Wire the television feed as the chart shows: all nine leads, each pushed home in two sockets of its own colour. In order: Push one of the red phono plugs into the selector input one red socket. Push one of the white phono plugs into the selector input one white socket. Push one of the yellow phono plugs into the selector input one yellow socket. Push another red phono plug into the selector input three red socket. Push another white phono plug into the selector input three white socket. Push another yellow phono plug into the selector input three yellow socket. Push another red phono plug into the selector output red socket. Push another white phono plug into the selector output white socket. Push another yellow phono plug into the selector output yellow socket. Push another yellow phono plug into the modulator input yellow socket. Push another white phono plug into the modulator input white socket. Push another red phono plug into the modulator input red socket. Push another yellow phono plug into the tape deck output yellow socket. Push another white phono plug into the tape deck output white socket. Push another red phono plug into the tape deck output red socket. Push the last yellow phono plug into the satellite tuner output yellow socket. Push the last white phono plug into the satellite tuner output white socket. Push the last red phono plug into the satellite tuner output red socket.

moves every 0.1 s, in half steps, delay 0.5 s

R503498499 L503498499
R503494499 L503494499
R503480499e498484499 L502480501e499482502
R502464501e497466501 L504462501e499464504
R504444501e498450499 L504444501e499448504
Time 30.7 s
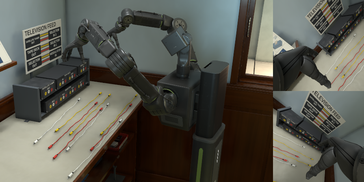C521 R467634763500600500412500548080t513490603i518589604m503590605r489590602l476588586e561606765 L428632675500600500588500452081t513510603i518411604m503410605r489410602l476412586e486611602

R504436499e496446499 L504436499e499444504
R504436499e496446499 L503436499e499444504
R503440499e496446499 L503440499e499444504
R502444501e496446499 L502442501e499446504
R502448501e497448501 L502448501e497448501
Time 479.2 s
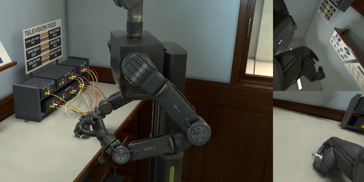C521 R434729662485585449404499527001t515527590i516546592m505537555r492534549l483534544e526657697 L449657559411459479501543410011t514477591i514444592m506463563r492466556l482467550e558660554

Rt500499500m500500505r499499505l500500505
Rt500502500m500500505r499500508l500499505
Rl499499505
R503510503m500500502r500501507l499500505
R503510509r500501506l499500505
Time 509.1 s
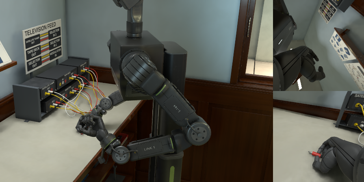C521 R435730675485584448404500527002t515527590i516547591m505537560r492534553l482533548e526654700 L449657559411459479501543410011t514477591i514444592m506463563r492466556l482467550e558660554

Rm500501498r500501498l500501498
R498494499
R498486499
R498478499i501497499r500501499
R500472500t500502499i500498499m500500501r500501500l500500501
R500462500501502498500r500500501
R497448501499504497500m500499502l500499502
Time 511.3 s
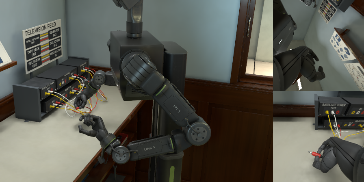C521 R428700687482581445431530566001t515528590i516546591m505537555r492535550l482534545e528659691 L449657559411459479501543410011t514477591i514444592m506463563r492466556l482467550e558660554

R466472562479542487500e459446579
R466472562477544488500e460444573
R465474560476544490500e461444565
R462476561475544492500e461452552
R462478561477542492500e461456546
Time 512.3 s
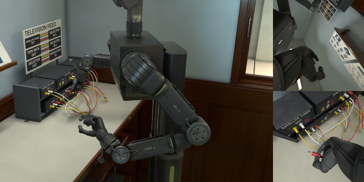C521 R415687713462568438487563577001t515528590i515546592m505538554r492536549l481535544e510645719 L449657559411459479501543410011t514477591i514444592m506463563r492466556l482467550e558660554

R444526529477540501500e452514505
R449542521482532502500e454520499
R455548514489522502500e459520497
R470546509e470514496
R482538504
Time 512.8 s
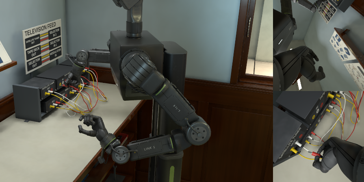C521 R405684725445558440511576564001t515528590i515546592m505538554r492536549l481535544e502639726 L449657559411459479501543410011t514477591i514444592m506463563r492466556l482467550e558659554

R491524501
hold
Rt501503499i501496498
Ri501497498m500500501r500499501l501499501
Rt500503499m500499502
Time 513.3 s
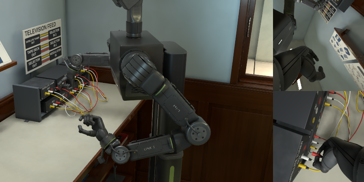C521 R395691730433550446522584550001t515528590i515546592m505538554r492536549l481535544e493642726 L448657559411459479501543410011t514477591i514444592m506463563r492466556l482467550e558659554

hold
Rr500500501l500500501
hold
R503498497
R503498497498500499500
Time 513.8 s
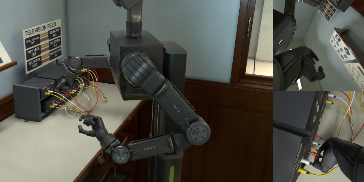C521 R394695731432550446522584550002t515528590i516547592m505538555r492536549l482535544e491643726 L449657559411459479501543410011t514477591i514444592m506463563r492466556l482467550e558659554

hold
hold
hold
R494500500
R489500502
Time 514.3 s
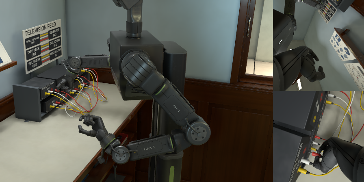C521 R394695731432550446522584550001t515528590i516547592m505537556r492535550l482534546e491643726 L449657559411459479501543410011t514477591i514444592m506463563r492466556l482467550e558659554

R486498504
R489498502
R489498501
R491498501
R491498501
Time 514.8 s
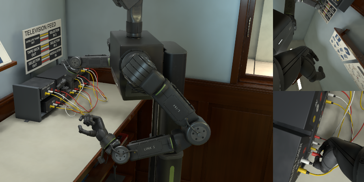C521 R393695731433550446522584549001t515528590i516547592m505537556r492535550l482534546e491643726 L449657559411459479501543410011t514477591i514444592m506463563r492466556l482467550e558659554

R493500502
hold
hold
R499498497
hold
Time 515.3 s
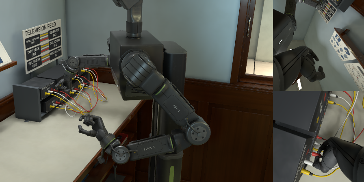C521 R391695732433550446522584549001t515528590i516547592m505537556r492535550l482534546e489643726 L449657559411459479501543410011t514477591i514444592m506463563r492466556l482467550e558659554

hold
hold
R499498497501502498500t502504499i500496498m500500501
R496496499501506498500t502507497i501493496m500501500l500500499
R494496498t502508497i501492496m500501498r500500498
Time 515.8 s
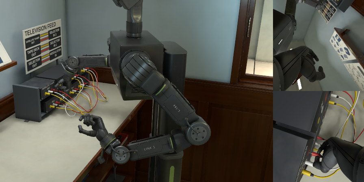C521 R390695732433550446522584549001t514528590i516547592m505537556r492535550l482534546e488643726 L449657559411459479501543410011t514477591i514444592m506463563r492466556l482467550e558659554

R492496499t502509496m500500498l500501498
R491498501t502510496i502490495m500500498
R489498502t502512495i502489494m500500498r500501498l500501498
Rt503513494i503488492
R489500501t504514493i503486491m500501499
R492500499t504516491i503485489
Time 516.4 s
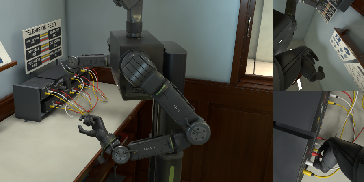C521 R390695732432551447524584549001t515528590i516546591m505537556r492535550l482534545e487643727 L449657559411459479501543410011t514477591i514444592m506463563r492466556l482467550e558659554

hold
hold
hold
R496498499t504518490i504483488
R498498499t503515492i503486491
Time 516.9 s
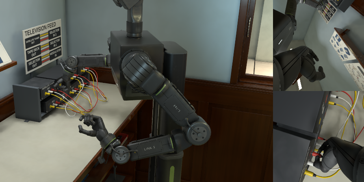C521 R389694732432551447524584549000t514529590i516546592m505537553r492536547l481535543e486643727 L449657559411459479501543410011t514477591i514444592m506463563r492466556l482467550e558659554

Rt501505497i501495497
Rt500499500i500501500
Rt500498500
Rt500498500i500502500
Rt501497500i500502500
Rt500494500i499507499m500500501r500499501l500500501
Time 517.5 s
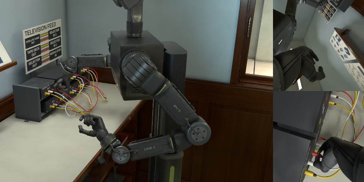C521 R389694732432551448524584549001t514529590i516546592m505538553r492536547l481535543e486643727 L449657559411459479501543410011t514477591i514444592m506463563r492466556l482467550e558659554

Ri499507500m500499504r500499504l500500502
Rt500498500m500498506r500499503l500499503
Rt500501500m500499506r500499506l501498505
R503500497m500500505l501499503
R510500495503500505500l500500502
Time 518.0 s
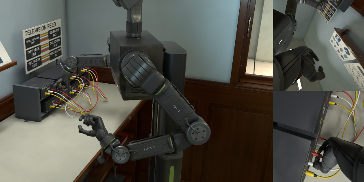C521 R388694733432551448524584549005t514526590i515550592m505538553r492536547l481535543e486643727 L448657559411459479501543410011t514477591i514444592m506463563r492466556l482467550e558659554

R518502491504502512500m500500502l500500501
R524502491505502516500r500500501l500500501
R524500491505504516500m500500501l501499502
R517500493504502512500
hold
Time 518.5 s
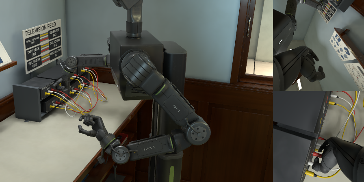C521 R388694732432551448524584549010t514523590i514556592m505537560r492534554l482534548e486643727 L448657559411459479501543410011t514477591i514444592m506463563r492466556l482467550e558659554

hold
R501498498
hold
Rt501504500i501495500
R501498498
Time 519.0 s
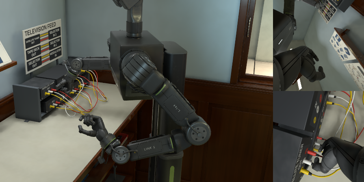C521 R392695731426546450517584552010t514523590i514556592m505537562r492534555l482533550e493646724 L449657559411459479501543410011t514477591i514444592m506463563r492466556l482467550e558659554

Ri500495500
Rt500502500i500495500
Ri501495500
Rt500501500i501495500
Rt500502500i501495499
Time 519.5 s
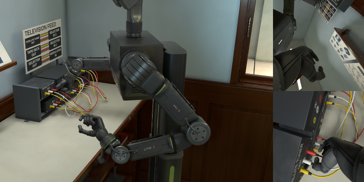C521 R392695731426545450517584552008t514525590i515554592m505537562r492534555l483533550e494646724 L449657559411459479501543410011t514477591i514444592m506463563r492466556l482467550e558659554

Rt500503500i500495499
Rt500504500
Rt500503498i500497498
Rt501512494i502489493m500500498r500500499l500500499
Rt503519488i504482487m500500497r500500497l500500498
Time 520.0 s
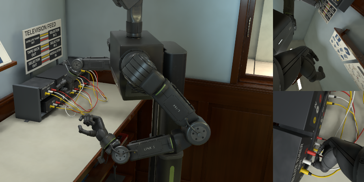C521 R392695731426545450517584552001t515528590i516547592m505537562r492534555l483533550e494646724 L449657560411459479501543410011t514477591i514444592m506463563r492466556l482467550e558659554

R498498499t503521486i505481484
R491498501i504480484m500500497l501500498
R487498502t503517489i504483487m500500497r499500498l501500498
R484496503t503517489r499500498
R482496504t503519487i504481485m500500497r500500498l500500498
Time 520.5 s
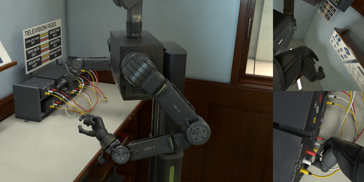C521 R392695731426545450517584552000t515530590i516545592m505537561r492534555l482533549e494646724 L449657559411459479501543410011t514477591i514444592m506463563r492466556l482467550e558659554

R481498506t504521486i505480483r500500498l500500498
R479498506m500500498r500500498
R479498506m500500498r500500498l500500498
Rr500501498l500501499
hold
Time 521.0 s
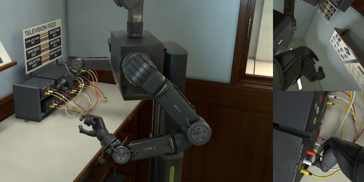C521 R392694732426545450517584552000t514531590i516545592m505537557r492534551l483533546e493646724 L449657559411459479501543410011t514477591i514444592m506463563r492466556l482467550e558659554

R487498502i505479483m500501499l500501499
R494500498
R497500497t504519487i505482485r500501500
Rt502509494i502492493m500500503r500500502l500500501
Rt501497500i500506498m500499507r500499505l500499505
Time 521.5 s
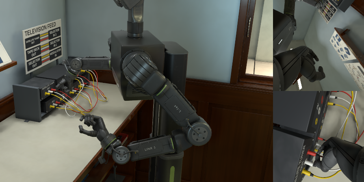C521 R391694732426546450517584551000t514531590i516545592m505537554r492534548l482533544e492646724 L449657559411459479501543410011t514477591i514444592m506463563r492466556l482467550e558660554

Rt501492500i499511499m500499508r500499504l500499504
Rt501491501i499512500
Rt500492501i499508501m500499503r500500502l500500501
Rt500498500i500502500m500500502l500500501
Ri500499500
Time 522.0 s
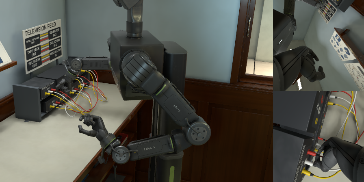C521 R391694732426545450517584552000t514531590i516545592m505538554r492535549l482534544e492646724 L449657559411459479501543410011t514477591i514444592m506463563r492466556l482467550e558660554

Rr500500502l500500501
Rl500500501
Rr500500502l501500502
hold
hold
R509490505
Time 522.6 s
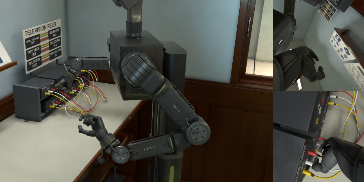C521 R391694732426545450517584552010t515523590i515556591m505536562r492534553l482533548e492646724 L449657559411459479501543410011t514477591i514444592m506463563r492466556l482467550e558659554

R521480513
R538464519497500501500
R551450517493500502500e548484501
R568438504486500504500e568486493
R582432490481500506500t499497500i499503500e582490483
R594434471478500508500
R601440456477498507500
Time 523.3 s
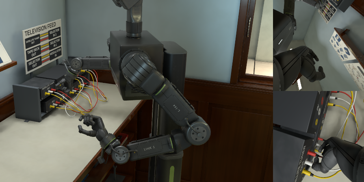C521 R392693733426545450517584552010t515523590i515556591m505537563r492534556l482533550e493646724 L448657559411459479501543410011t514477591i514444592m506463563r492466556l482467550e558659554

R600448449478498508500t500496500i500504500
R594456445478498508500t500497500i500503500
R583464448481498506500t499494500i499506500
R574472451481498506500t500497500i500502500
R560478459485498506500t498494500i499506500
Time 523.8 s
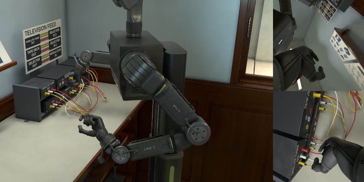C521 R406682733424539447515589544013t514521590i514558591m505537563r492534556l482533550e507643722 L449657559411459479501543410011t514477591i514444592m506463563r492466556l482467550e558660554

R547484467488498504500
R529488478t499496500
Rt501498500
Rt501499500
R499500497498500499500
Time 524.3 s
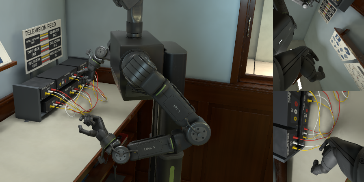C521 R424673723423527442510594531022t513516590i514563591m505537563r492534556l482533550e525644711 L449657559411459479501543410011t514477591i514444592m506463563r492466556l482467550e558660554

hold
R499500497
hold
hold
hold
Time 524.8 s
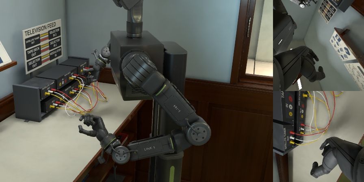C521 R430670719423523441508596527028t513511590i513567591m505537563r492534556l482533550e531644706 L449657559411459479501543410011t514477591i514444592m506463563r492466556l482467550e558660554

hold
hold
hold
hold
hold
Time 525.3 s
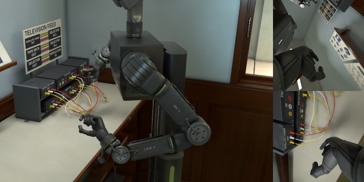C521 R430670719423523441508596526028t513511590i513567591m505537563r492534556l482533550e531644706 L449657559411459479501543410011t514477591i514444592m506463563r492466556l482467550e558660554

hold
hold
hold
hold
hold
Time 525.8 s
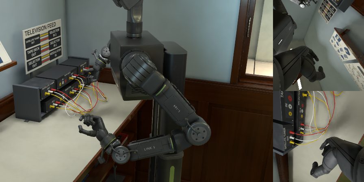C521 R430670719423523441508596526028t513511590i513567591m505537563r492534556l482533550e531644706 L449657559411459479501543410011t514477591i514444592m506463563r492466556l482467550e558660554

done
